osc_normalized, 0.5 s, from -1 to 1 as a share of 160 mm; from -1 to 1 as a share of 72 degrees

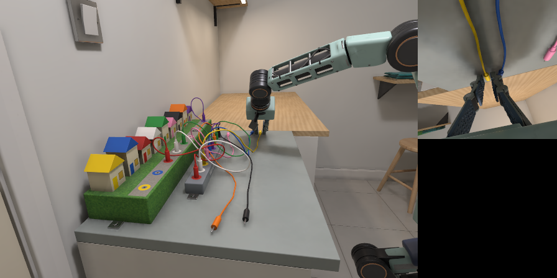R 567 -304 23, 0 -71 -71, 100 0 0, 18. Base. Camera 559 659 303, 21 -93 -31, -98 -21 -5

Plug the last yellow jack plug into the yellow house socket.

[0.000, 0.001, 0.000, 0.000, 0.000, 0.000, 1.00, 0.000, 0.000, 0.000]
